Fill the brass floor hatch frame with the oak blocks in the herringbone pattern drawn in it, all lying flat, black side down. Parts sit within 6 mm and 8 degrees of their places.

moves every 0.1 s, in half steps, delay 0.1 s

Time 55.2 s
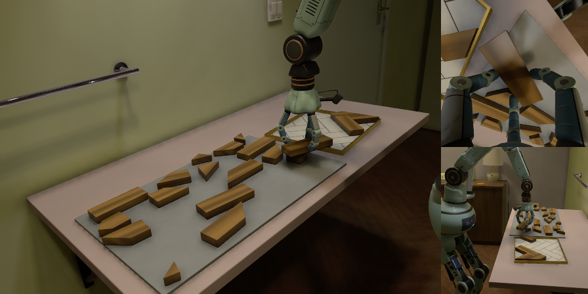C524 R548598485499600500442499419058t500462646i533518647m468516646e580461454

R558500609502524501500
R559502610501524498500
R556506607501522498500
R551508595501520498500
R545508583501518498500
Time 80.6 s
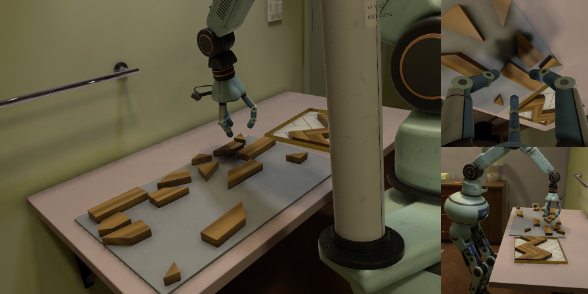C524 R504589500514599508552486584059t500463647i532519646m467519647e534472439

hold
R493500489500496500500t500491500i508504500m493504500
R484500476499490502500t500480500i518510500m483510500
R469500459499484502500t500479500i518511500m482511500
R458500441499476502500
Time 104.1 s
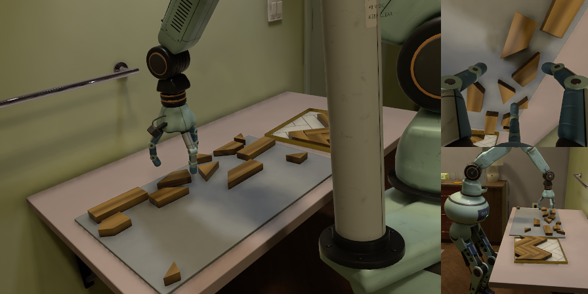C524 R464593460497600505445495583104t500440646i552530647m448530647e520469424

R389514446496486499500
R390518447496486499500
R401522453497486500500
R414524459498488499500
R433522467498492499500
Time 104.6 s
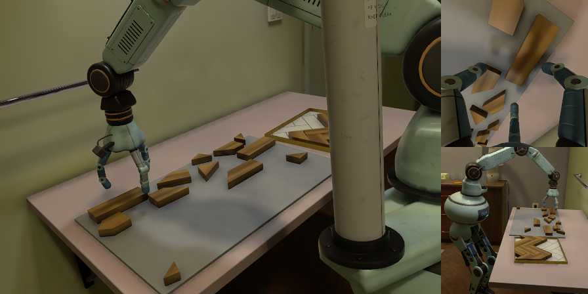C524 R436598446499600501434499575104t500440646i552530647m448530647e503484418

R452520476499494502500
R470514486499496502500
R482510493
hold
hold
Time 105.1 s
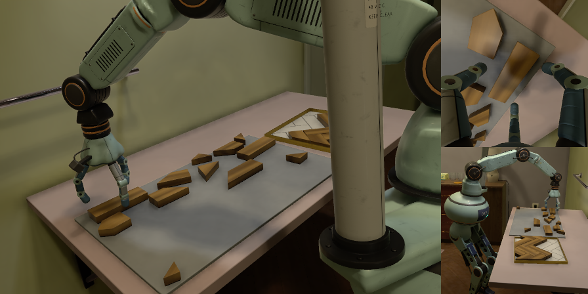C524 R426602441500600500431500573104t500440646i552530647m448530647e496496414

hold
hold
R500516503t500507500i495497500m505497500
R500532503t500513500i490494500m510494500
R499530502i490494500m510494500
R499516502i490494500m510494500
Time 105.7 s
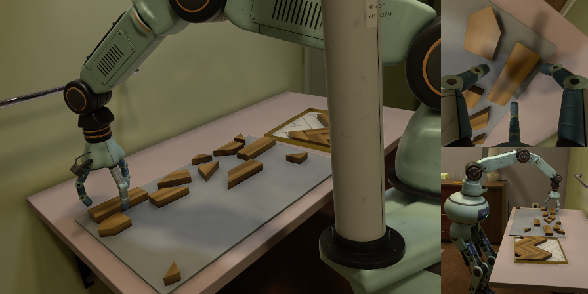C524 R426604441500600500431500573098t500444646i550528647m450529647e496498415

Rt500503500i489494500m510494500
Rt500507500i489494500m510494500
Rt500511500i489494500m511494500
Rt500512500i495497500m505497500
Rt500504500i499499500m505497500
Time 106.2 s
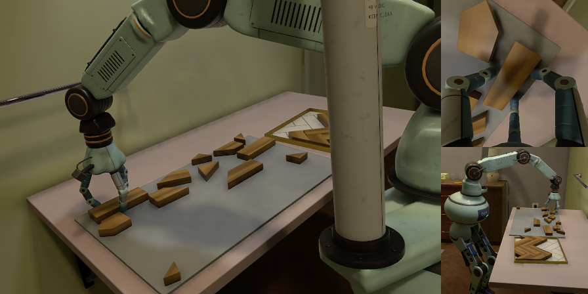C524 R426608442500600500431500573061t500459647i532518647m467519647e495500415

Rt500502500i496497499m504497499
R500500500t500505498i491494497m508494497
R500492500t500508498i489493496m510493496
R501480498i491494497
R506468502t500510498i494495499m508493498
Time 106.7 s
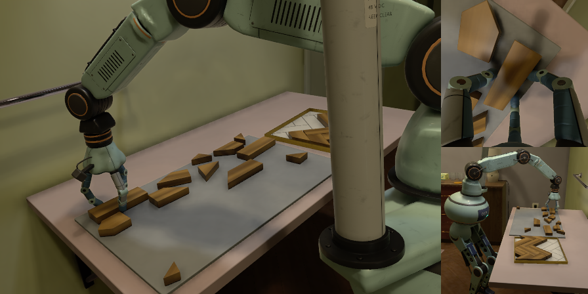C524 R426607442500600500431500573055t500460647i527517646m471518646e495499415

R511460509500502500500t500509498i495495499
R526464519500504500500m506493498
R540472531500506500500
R558486543498508499500i495494498
R574494555498510499500
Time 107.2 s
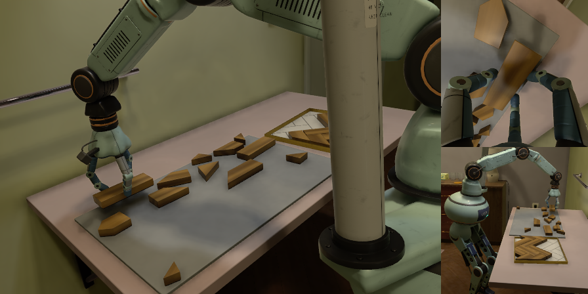C524 R431599445499600500433499575054t500460647i527517646m472517646e500490416

R587498565500514500500
R595498570500514500500i496493498m505492498
R599500572501514498500
R597500571501514498500
R597500571498514499500
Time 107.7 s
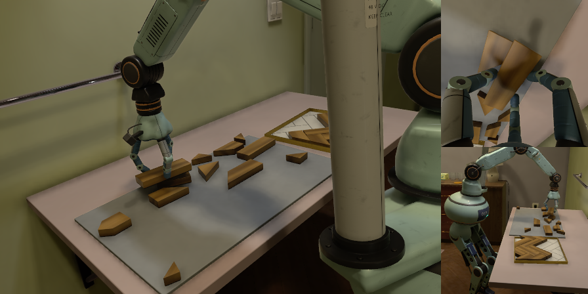C524 R455598463499600500443500582054t500460647i527516646m472517646e512481426

R599498572498514499500
R599498572501514498500
R599498575501516498500
R599500572501516498500i497494498m504492498
R599500572500514500500
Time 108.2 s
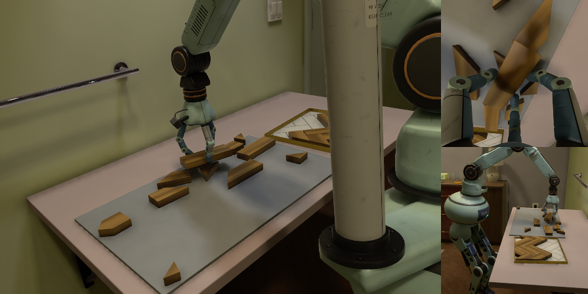C524 R481598483499600500454500589054t500459647i527516646m472517646e526477437

R599500572500514500500
R597500574501514498500
R597498574501514498500i498493499
R599498572501514498500
R599500572500514500500
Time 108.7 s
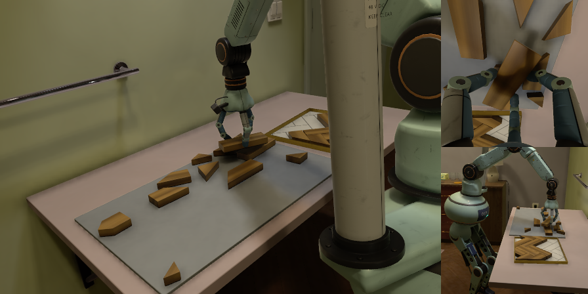C524 R508598503499600500467500594054t500459647i527516646m471516646e539478446

R599500572500516500500
R597500574501516498500
R599502572501514498500
R599504572501514498500
R597506571501514498500
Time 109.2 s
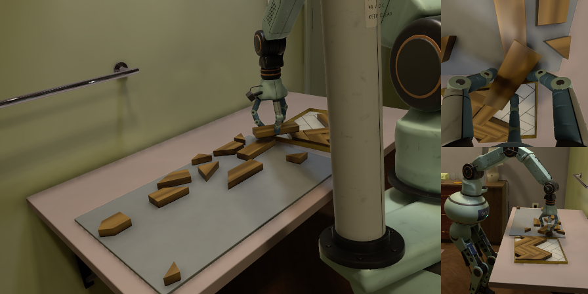C524 R534598523499600500480500598054t500459647i527515646m472516646e553484455

R588508566500512500500
R576508556500512500500
R558508543501510498500
R543508533501506498500
R527508520
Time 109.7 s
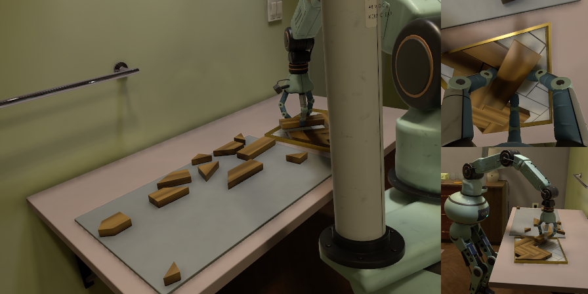C524 R555600538499600500491500600054t500459647i527515646m472516646e565497463

R515506510501502498500
R505502504
hold
hold
R500504503
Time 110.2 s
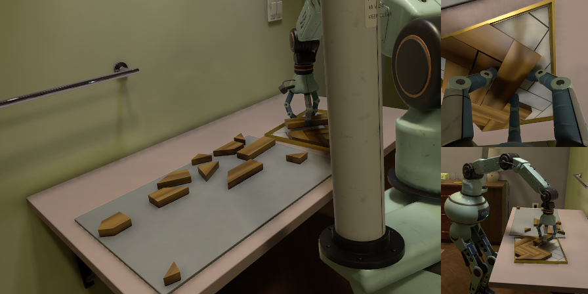C524 R560601542500600500493500600054t500459647i527515646m472516646e567501464

R500510506
R499514504499500502500
R499512502497500503500
R502508501495500503500
R502508501493500502500
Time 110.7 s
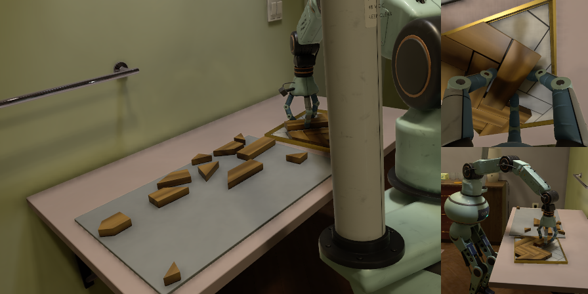C524 R560604543499600499493501600054t500459647i527515646m472516646e567505465

R502510501490500502500
R503508500490500502500
R506506500493500502500
R505504497496500502500
R504502495496500502500
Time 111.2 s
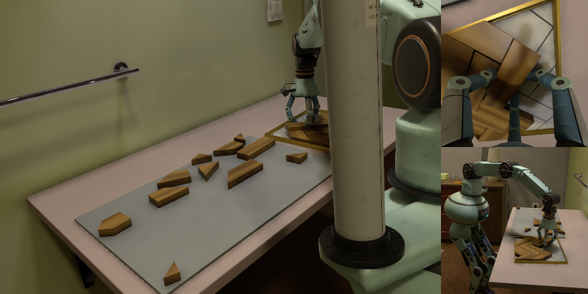C524 R561606543497600492493508599054t500459647i527515646m472516646e569514467

hold
R502500501
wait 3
Rt500505499i499497499m502496499
Rt500501500i499500500m501500500
Rt500498500i502501500m498501500
R500498500t500496500i504502500m496502500
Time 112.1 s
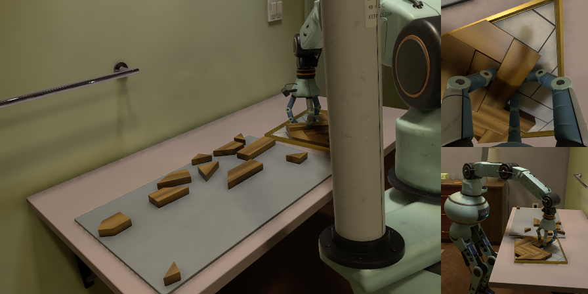C524 R562606543496599490493510599055t500458647i528516646m472517646e569515467

R501488498t500490500i514507500m487507500
R498474496t500478499i523513500m477512500
R489458491500502500500t500485500m481511500
R476448482500506500500t500494500
R456452468501510498500t500501500
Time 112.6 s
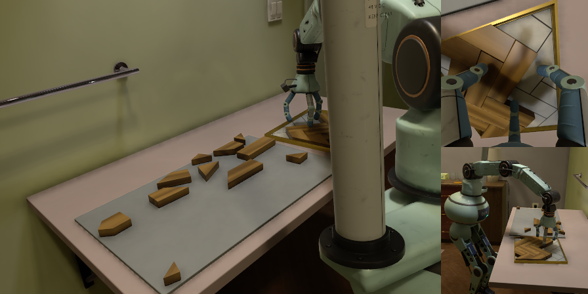C524 R561603542496599490493509599092t500441647i545525647m455526647e569510466

R439466454501514498500
R418482439501518498500i501501500
R404492427503522500500
R398498422503524500500
R398500422501524498500
